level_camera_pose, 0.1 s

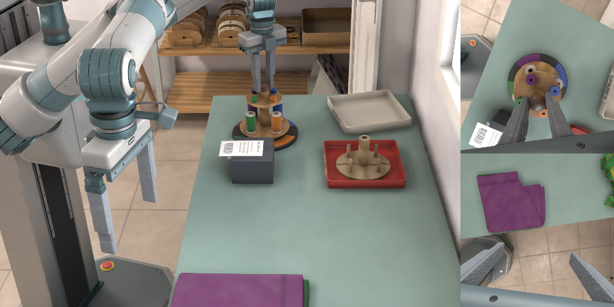R -197 666 872, 0 100 0, -36 0 -93, 128. L 48 869 1731, -1 100 0, 87 0 49, 30. Base. Camera 1031, -3 53 85, 100 5 0
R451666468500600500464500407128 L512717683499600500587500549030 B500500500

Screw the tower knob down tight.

L512717683499600500588500548046
